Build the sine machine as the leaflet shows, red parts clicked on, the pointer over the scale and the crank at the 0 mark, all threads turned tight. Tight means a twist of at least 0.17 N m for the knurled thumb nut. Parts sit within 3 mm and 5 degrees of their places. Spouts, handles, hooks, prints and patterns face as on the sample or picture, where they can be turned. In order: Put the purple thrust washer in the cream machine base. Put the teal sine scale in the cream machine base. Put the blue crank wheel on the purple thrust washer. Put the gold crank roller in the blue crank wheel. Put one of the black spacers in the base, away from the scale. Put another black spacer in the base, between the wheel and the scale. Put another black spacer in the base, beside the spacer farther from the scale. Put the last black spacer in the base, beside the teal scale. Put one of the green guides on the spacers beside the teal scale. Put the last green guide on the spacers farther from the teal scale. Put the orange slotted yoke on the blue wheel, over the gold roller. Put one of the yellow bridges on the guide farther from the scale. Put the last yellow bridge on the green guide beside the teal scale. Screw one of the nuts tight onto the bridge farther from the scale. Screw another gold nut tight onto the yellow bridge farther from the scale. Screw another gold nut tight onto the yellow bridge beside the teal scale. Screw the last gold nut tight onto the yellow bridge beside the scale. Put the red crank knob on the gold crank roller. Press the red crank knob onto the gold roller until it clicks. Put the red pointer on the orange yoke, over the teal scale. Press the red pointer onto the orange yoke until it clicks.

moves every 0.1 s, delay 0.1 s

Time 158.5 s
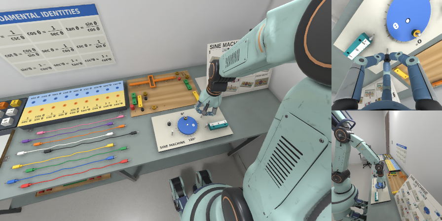C557 R545639339500600501445499584013t500487647i513507647m487508646e546513279

R500504500
R500504500
R500504500
R500504500
hold
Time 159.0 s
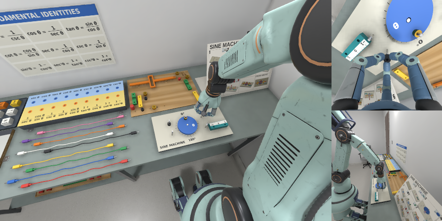C557 R545641339500600501445499584013t500487647i513507646m487508646e546513281

hold
hold
R500505499
R500511499
R500516500
R500519499
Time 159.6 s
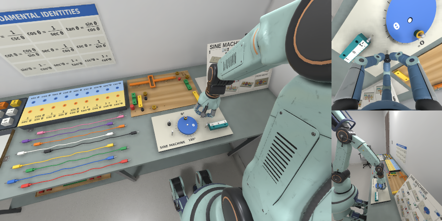C557 R545644339500600501445499584013t500487646i513508646m487508646e546514282

R500516499
R500511499
R500507499
R500504499t500504498i495496497m504497498
Rt500501499i498499499m501499499
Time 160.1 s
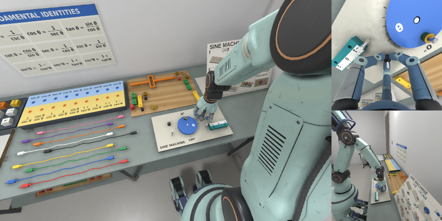C557 R545651339500600501445499584013t500487646i513508646m487508646e546517288

Rt500499500i501500500m499500500
Rt500496500i503501500m497502500
R500500500t500494500i505502500m496502500
Rt500493500i505502500m495503500
Rm498501500
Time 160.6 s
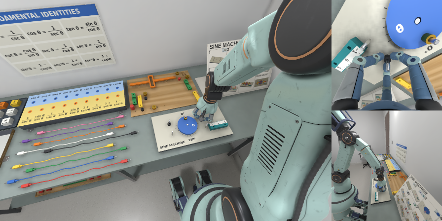C557 R545651339500600501445499584019t500484646i515509647m484509646e546517288

R500499500
R500496500
R499492500500501500500
R494485501500506500500
R487480503500512500500
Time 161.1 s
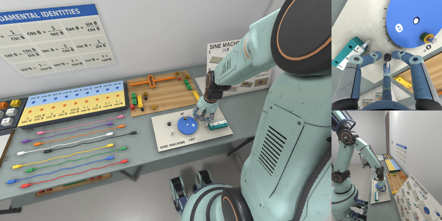C557 R545650339500600501446499584027t500479646i519511647m482511646e545517287

R475478505500521500500
R464478507500530501500
R452482509500540501500
R444487510500546501500
R439493511499548501500
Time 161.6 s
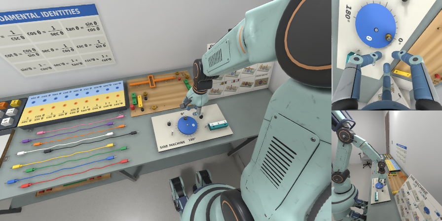C557 R529639342500600501490499599027t500479646i519511647m482511646e542514281

R436497512499549501500
R434499513500550501500
R434500512500550502500
R437501511500549502500
R440501511500549501500
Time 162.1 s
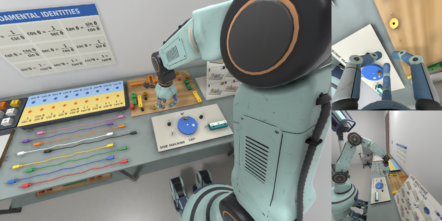C557 R495636348501600500572499569027t500479646i519511647m482511646e529520289

R447503510500544501500
R457505508500537501500
R468508506501529501500
R478511505501521501500
R487513503500513501500
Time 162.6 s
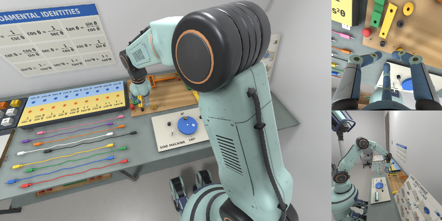C557 R469638353501600500600499501027t500479646i519511647m482511646e516530296

R494512501500506501500
R498509500
R500506500
R500503500500500500500
hold
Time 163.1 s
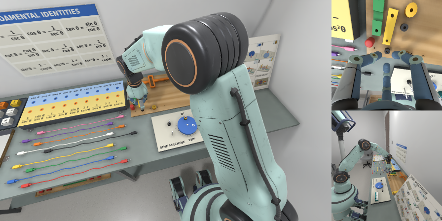C557 R465644353500600500599500489027t500479646i519511647m482511646e513534298

hold
hold
R501506499
R502512499
R501516499
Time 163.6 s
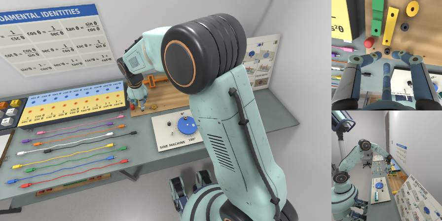C557 R465646353500600500599500489027t500479646i519511647m482511646e513534298

R500517500
R500516500
R501513500t500504500i495497500m504498500
R500510500
R500506500t500504500m504498500
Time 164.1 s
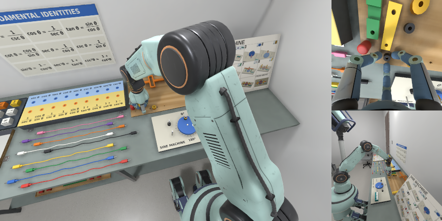C557 R465654353500600500599500489021t500481646i516509647m484509646e511538301

R500502500500501500500t500504500i495497499m504498500
Rt500504500i495497500m504498500
Rt500504500m504497500
Rt500501500i498499499m502499499
Rt500504498i494497496m506496497
Rt500505497i493496495m507496495
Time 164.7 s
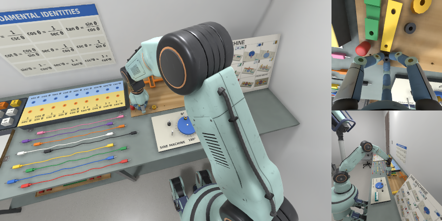C557 R465655353500600500599500488014t500485647i513507647m487508647e510538301

Rm507496496
hold
hold
R500496500
R500491500i494496497
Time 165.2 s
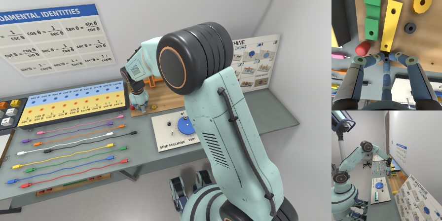C557 R465655353500600500599500488013t500485646i512507646m487507646e510538301

R500485500
R501481499
R503477496
R508474492
R515476485
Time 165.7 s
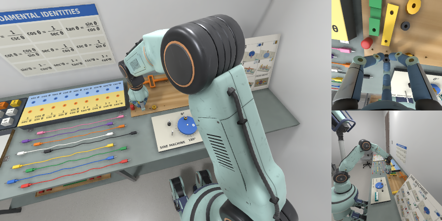C557 R466646352500600500599500488013t500485646i512507646m487507646e513534298

R522480479
R529486473
R535492468
R539495464
R539497462
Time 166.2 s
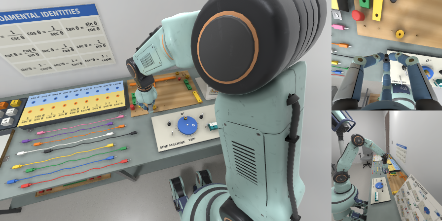C557 R479637340500600500599500488013t500485646i512507646m487507646e524521287

R538498464
R537499465
R532499470
R526499475
R519501482
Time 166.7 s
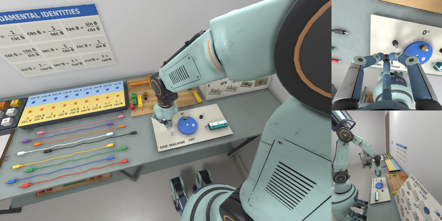C557 R501635320499600500599501488013t500485646i512507646m487507646e539510270

R513502487
R507505493
R504507497
R502506499
R500505500
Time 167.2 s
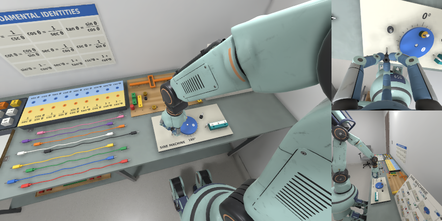C557 R506637315500600500599500488013t500485646i512507646m487507646e540509268

R500503500
hold
hold
R500502500
R500504500
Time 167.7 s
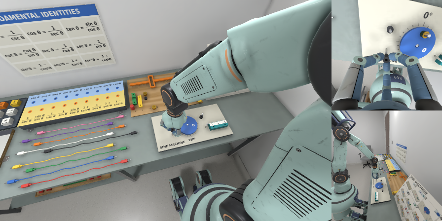C557 R506639315500600500599500488013t500485646i512507646m487507646e540510269

R500504500
R500504500
R500504500
R500504500
R500503500
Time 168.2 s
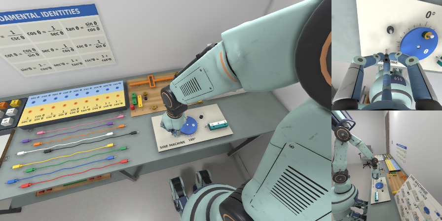C557 R506641315500600500599500488013t500485646i512507646m487507646e538510271

R500503500
R500502500m505496497
hold
hold
R500506500
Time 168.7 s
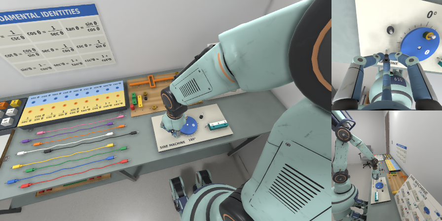C557 R506642315500600500599500488013t500485646i512507646m487507646e538511271

R500512500
R500516501
R500518500
R500515500
R500511500
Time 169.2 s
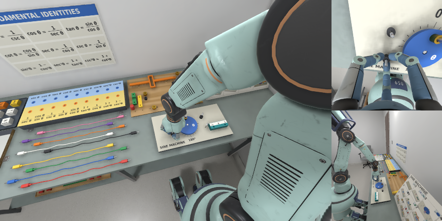C557 R506650315500600499599500488013t500485646i512507646m487507646e534514278

R500506500
R500504499t500504498i496498498m504497498
Rt500501499i499499499m501499499
R500501500500501499500t500499500i501500500m499501500
R500501500t500497500i503502500m497502500
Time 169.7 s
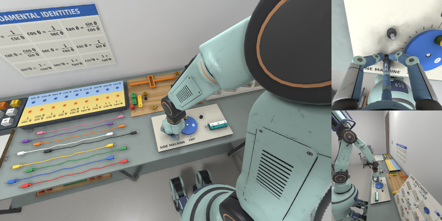C557 R506652315500600500599500487014t500484646i513507646m487507646e533514279

R500501500500500500500t500495500i504503500m496502500
Rm496502500
Rt500496501
R500500500t500497501i503501501m497502501
R500496500t500497501
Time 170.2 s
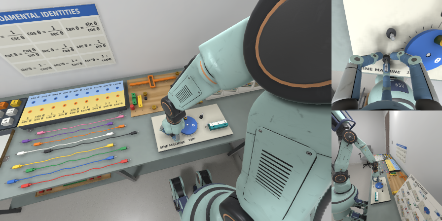C557 R506652315500600500599500487022t500481646i516509646m483509646e533514279

R500492500
R500486500i501501500
R499480501t500501500
R497475504500501500500t500501500
R494473509500503500500
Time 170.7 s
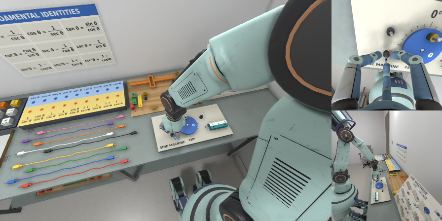C557 R506643315500600500599500487026t500479646i518510646m482510646e537511273

R489474518500505500500
R483477526500507500500
R477484534500509500500t500499500
R473490541500510500500
R471494545500511500500
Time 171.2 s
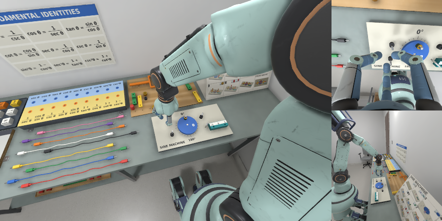C557 R497633328500600500597500475026t500479646i518510646m482511646e536512274

R470497547500512500500
R470499547500511500500
R470500547501511500500
R471503545501511501500
R473505542501510501500
